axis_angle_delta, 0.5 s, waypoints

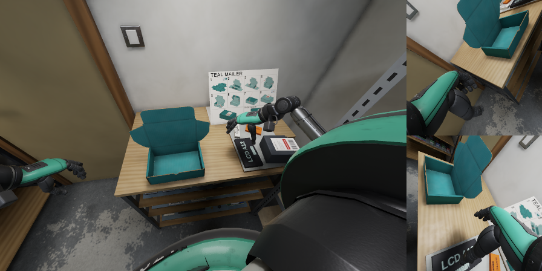R 362 -379 976, 0 1 -100, 89 46 1, 96, tips 15 -13 123, 21 104 125, 4 106 125, -12 107 122, -28 105 102. L 464 242 962, -1 1 -100, -65 76 1, 44, tips 15 -17 125, 22 -76 126, 4 -76 125, -13 -77 121, -28 -79 109. Base. Head -29 46. Camera 83 -38 1418, 59 -33 -73, -48 -88 1

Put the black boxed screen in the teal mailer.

right position: -0.5 -4.0 -0.8; rotation: -0.01 -0.02 1.00 32.3; thumb: 0.0 0.1 0.0; index: 0.0 0.2 -0.1; middle: 0.0 0.0 0.0; little: 0.0 0.0 0.0
left position: 0.0 0.0 0.0; gripper: 4.4; thumb: 0.0 0.0 0.0; index: 0.0 0.0 0.0; middle: 0.0 0.0 0.0; ring: 0.0 0.0 0.0; little: 0.0 0.0 0.0
base: 0.0 0.0 0.0
